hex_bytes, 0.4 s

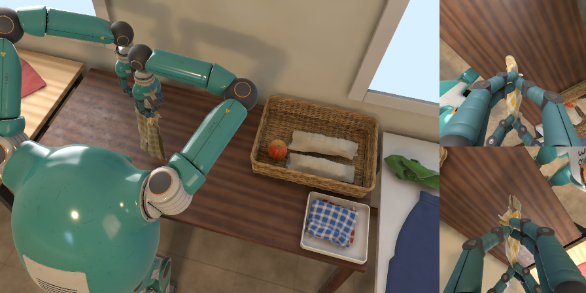R -212 951 821, -1 100 2, -82 0 -57, 0, tips 0 -12 145, 12 2 146, -12 2 146. L -276 949 911, 1 100 -2, 83 0 55, 0, tips 0 11 144, 12 1 145, -12 -2 146. Base. Camera 2050, 1 81 58, 100 -2 0

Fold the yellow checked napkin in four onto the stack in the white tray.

9CB6F57CB7FA815609FFF80080080080080080080080080062783B7D77F280860AFFF800800800800800800800800800800800800
